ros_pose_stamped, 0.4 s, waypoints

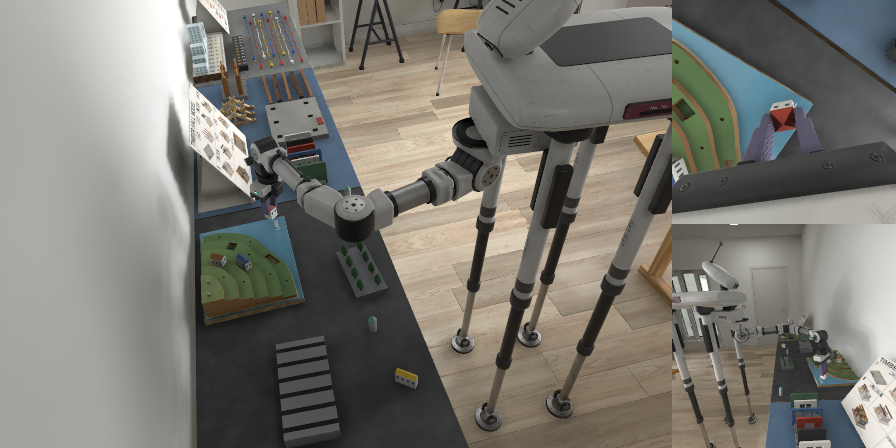R 804 -173 88, 11 -9 -99, -63 -78 0, 27. Base. Camera 637 1021 1084, -2 -74 -68, -99 10 -8
pose: {position: {x: 0.8044, y: -0.1732, z: 0.0878}, orientation: {x: 0.941, y: -0.331, z: 0.068, w: 0.023}}
gripper: {position: 0.0269}
base: {forward: 0.0000, left: 0.0000, turn_left: 0.000}

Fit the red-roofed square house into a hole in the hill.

pose: {position: {x: 0.8952, y: -0.0986, z: 0.1040}, orientation: {x: 0.970, y: -0.234, z: 0.070, w: 0.013}}
gripper: {position: 0.0001}
base: {forward: -0.0002, left: 0.0000, turn_left: 0.000}
